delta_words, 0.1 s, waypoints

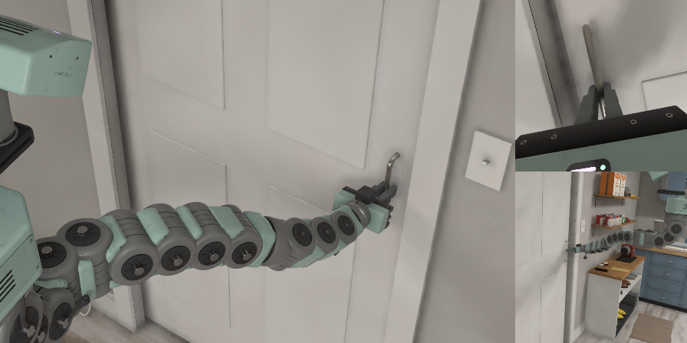R 283 1221 1349, 54 26 80, -83 0 56, 12. Base. Camera 2243, 0 66 75, 100 0 0

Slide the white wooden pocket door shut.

R right 11 up 1 near 7 cw 1 close 11 B500500500
